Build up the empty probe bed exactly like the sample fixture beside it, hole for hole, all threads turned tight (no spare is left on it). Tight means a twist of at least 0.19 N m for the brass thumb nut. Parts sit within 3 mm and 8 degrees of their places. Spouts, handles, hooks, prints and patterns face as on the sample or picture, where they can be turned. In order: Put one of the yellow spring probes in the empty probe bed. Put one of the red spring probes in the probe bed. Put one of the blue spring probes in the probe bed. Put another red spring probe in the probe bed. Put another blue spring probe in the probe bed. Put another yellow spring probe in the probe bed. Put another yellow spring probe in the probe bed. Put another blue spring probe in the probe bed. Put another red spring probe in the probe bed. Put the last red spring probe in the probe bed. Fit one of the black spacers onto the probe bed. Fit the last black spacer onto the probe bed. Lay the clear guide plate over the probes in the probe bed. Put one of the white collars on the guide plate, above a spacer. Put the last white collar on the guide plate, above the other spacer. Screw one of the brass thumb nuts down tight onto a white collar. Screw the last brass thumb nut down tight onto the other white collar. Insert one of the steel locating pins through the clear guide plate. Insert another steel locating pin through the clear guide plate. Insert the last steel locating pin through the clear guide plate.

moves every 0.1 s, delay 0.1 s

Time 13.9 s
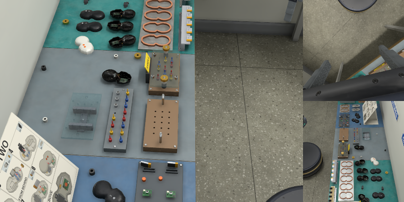C547 R610684520501600499450500413110e655610450

hold
B502499501
B508496505
B516493510
B525490515
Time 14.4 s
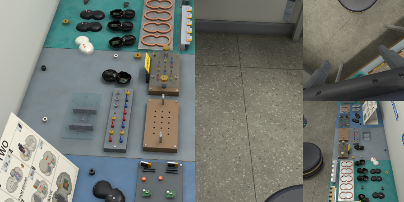C547 R608684521500600500451500413110e654610451

B533487520
R499500501 B540483525
B545481529
B550479531
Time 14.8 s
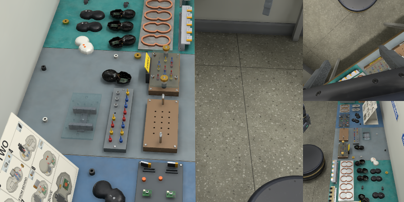C547 R592684529501600500457500410110e643610461

B556477535
B561476537
B563475539
B564474540
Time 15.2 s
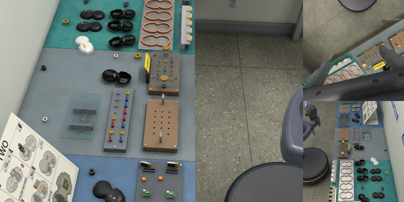C547 R564684540501600500467500406110e624610477

B565474541
B565474540
B563475539
B559476537
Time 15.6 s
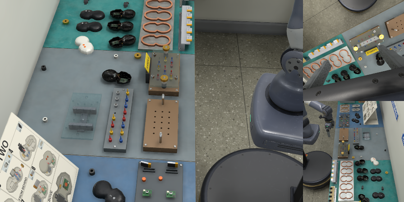C547 R536684548501600500477500403110e599610494

B557477536
B553478533
B547481529
B540483525
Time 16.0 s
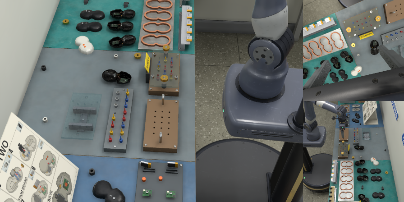C547 R507684553501600500488500401110e575610506

B534486521
B526489516
B518492511
B509496506
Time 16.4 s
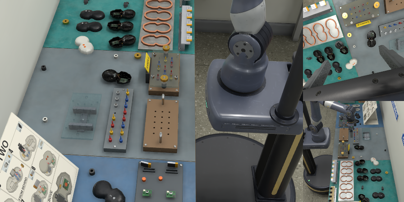C547 R487684554501600500495500400110e560610512

hold
hold
hold
hold
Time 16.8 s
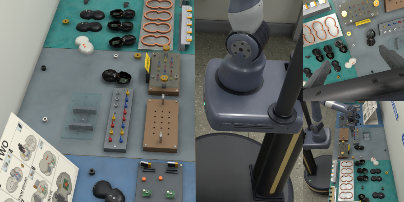C547 R486684554501600500495500400110e558610513

R500506495500500500460
R499514489500500500460
R497526480500500500460
R496536473500500500460
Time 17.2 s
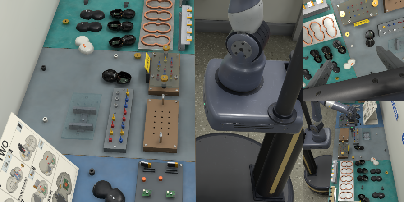C547 R486688551501600500495500400095e558610512

R496542468500501500460
R496543467500501500460
R495543467499500500460
R495542468499500501460
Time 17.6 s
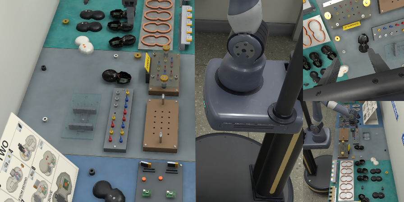C547 R483706537501600500495500400059e555610511

R496543468500500501460
R496542468500501501468
R496542468
R496539470
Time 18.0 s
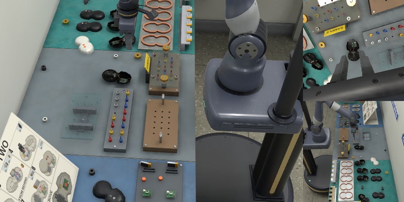C547 R481726523501600500494500400023e546613510

R496536472
R496532475
R497528479
R498524483
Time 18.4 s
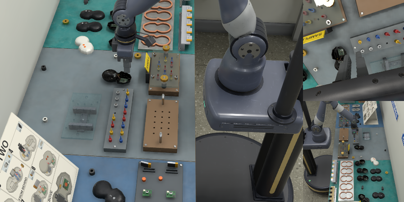C547 R479741511501600500494500400013e535617507

R499520489
R500516493
R500511497
R500507499
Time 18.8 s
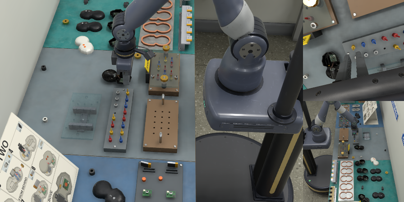C547 R478750507500600500494500400013e527621505

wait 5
R501499501
hold
hold
hold
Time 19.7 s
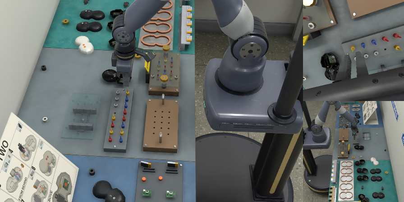C547 R478751507500600500494500400013e526622505

R502505501
R503510501
R502512501
R501513501
R500514501
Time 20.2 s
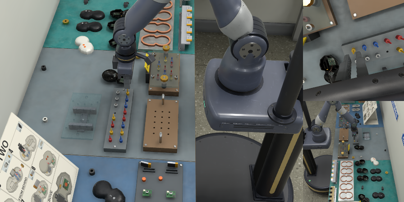C547 R479754507500600500494500400013e523623505

R501514500
R500511500
R501509500
R501505500
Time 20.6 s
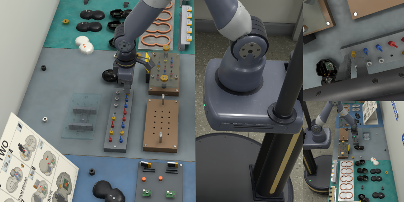C547 R479760507500600500494500400013e519627505

hold
hold
R500499501500500500487
hold
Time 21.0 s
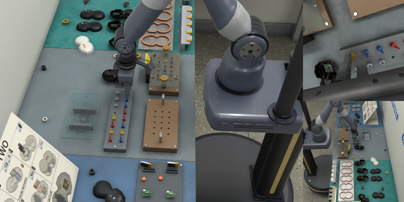C547 R479762507500600500494500400013e518627505

hold
R501500500
hold
hold
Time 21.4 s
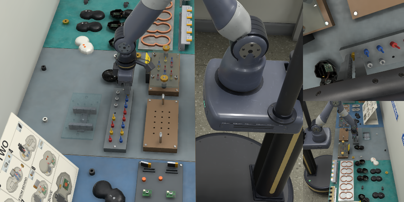C547 R479762507500600500494500400005e518628505

hold
R501496501
R501491501
R501486500
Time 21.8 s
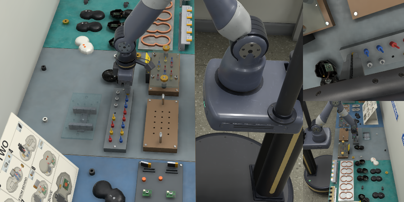C547 R479761507500600500494500400003e518627505

R502482499
R511481493
R523483485
R534490477
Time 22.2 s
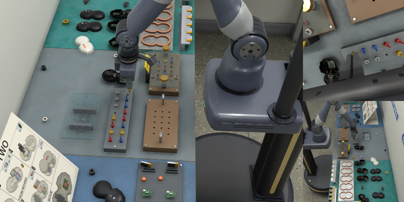C547 R482753505500600500494500400003e524623504

R540497473
R541500473
R537500476
R532500479
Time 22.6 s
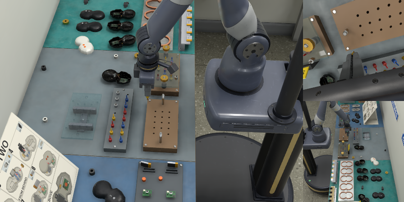C547 R498752494500600501494501400003e534617499

R527500483
R519504488
R512508492
R507509496
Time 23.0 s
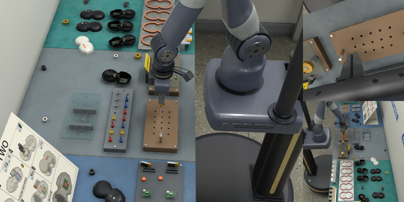C547 R508752487500600500494500400003e539615494

R503506499
R501503501
R500501501
hold
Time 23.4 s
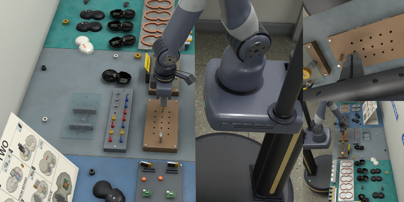C547 R510755486500600500494500400003e537617493

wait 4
R499500499
hold
R499501499
R500502500
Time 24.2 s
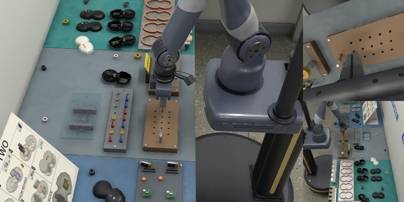C547 R509756485500600500494500400003e536617493

R500504500
R501505501
R501507501
R501508501
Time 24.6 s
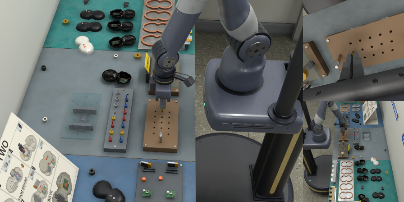C547 R509757485500600500494500400003e534618492

R500509500
R501509500
hold
R501504501
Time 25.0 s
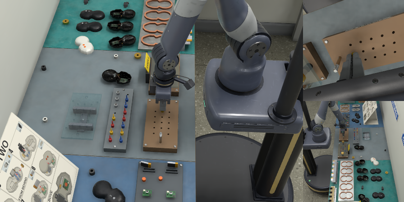C547 R509760485500600500494500400003e531620491

hold
hold
R501503501500500500510
hold
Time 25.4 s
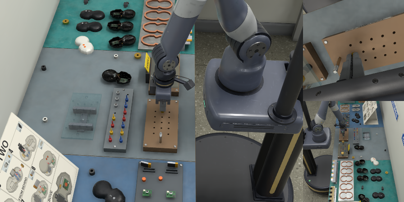C547 R509760485500600500494500400003e531620491

hold
hold
R500495500
R500487500
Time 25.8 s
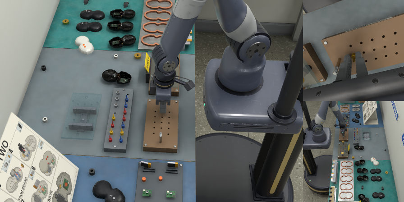C547 R509761485500600500494500400013e530621491

R495479500
R487474500
R474479500
R461490500
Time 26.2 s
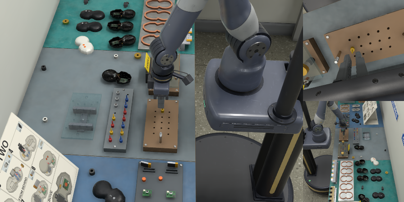C547 R506753485500600500494500400013e538616493

R454497499
R457500499
R464501500
R469503500
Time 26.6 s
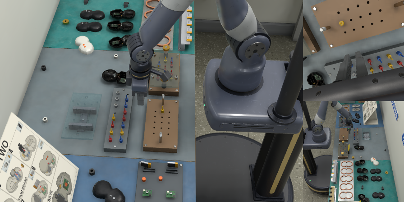C547 R489751485500600500494500400013e531619494

R476506500
R485510500
R493511500
R498508500
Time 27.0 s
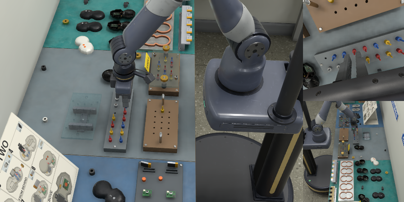C547 R478753485500600500494500400013e524624493

R500504501
hold
hold
hold
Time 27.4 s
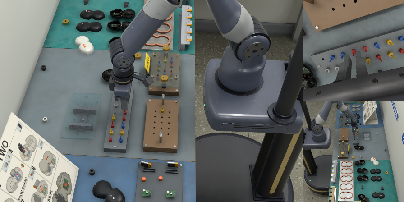C547 R477756485500600500494500400013e522625493

R501503500
R500506500
R500509500
R500510501
R500509501
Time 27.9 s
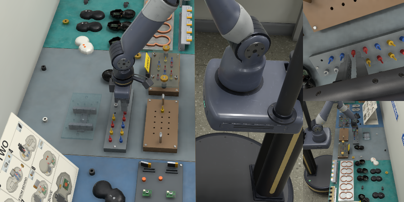C547 R477758485500600500494500400013e520627492

R500507501
hold
hold
R501499500500500500487
